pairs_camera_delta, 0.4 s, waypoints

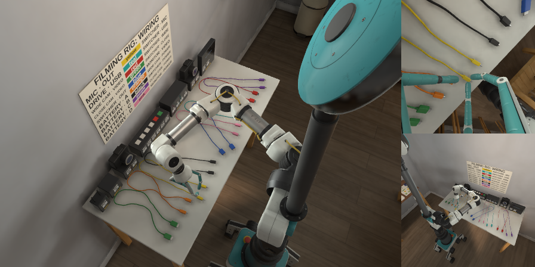R -19 261 1390, 36 58 73, 89 2 -45, 24, tips 0 -29 167, 12 7 199, -11 7 199. Base. Camera 1367, 0 -53 -85

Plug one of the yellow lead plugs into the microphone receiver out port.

position x=+1 y=-16 z=+25 grip=-1 thumb thumb_x=+0 thumb_y=+0 thumb_z=+0 index index_x=+0 index_y=-1 index_z=+0 middle middle_x=+0 middle_y=+0 middle_z=+0 | base forward=+0 left=+0 turn_left=+0.0
